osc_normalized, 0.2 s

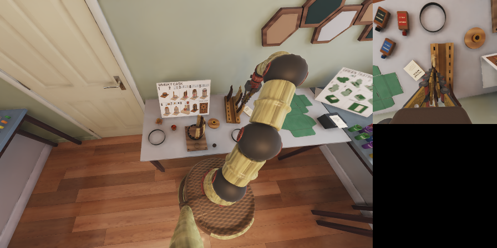R 546 -438 185, 0 0 -100, 34 94 0, 6. Base. Camera 42 168 946, 48 -13 -87, -26 -97 0

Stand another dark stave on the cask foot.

[0.006, 0.015, 0.135, 0.000, 0.000, 0.000, 1.00, 0.000, 0.000, 0.000]
